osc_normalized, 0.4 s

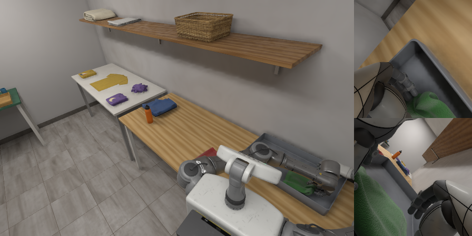R 769 -282 85, 32 45 -84, 4 88 48, 43, tips 14 21 134, 25 80 135, 7 81 136, -11 81 131. L 624 -253 74, 31 53 -79, 1 83 56, 44, tips 14 -21 134, 25 -81 135, 7 -81 136, -12 -81 132. Base. Camera -338 -132 1131, 60 55 -58, 62 -78 -9

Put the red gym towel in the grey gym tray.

[-0.003, 0.004, 0.003, 0.000, 0.000, 0.000, 0.17, 0.000, 0.000, 0.000, 0.000, 0.000, 0.000, 0.000, 0.000, 0.000, 0.000, 0.000, 0.000, -0.004, 0.010, 0.004, 0.000, 0.000, 0.000, 0.16, 0.000, 0.000, 0.000, 0.000, 0.000, 0.000, 0.000, 0.000, 0.000, 0.000, 0.000, 0.000, 0.000, 0.000, 0.000]
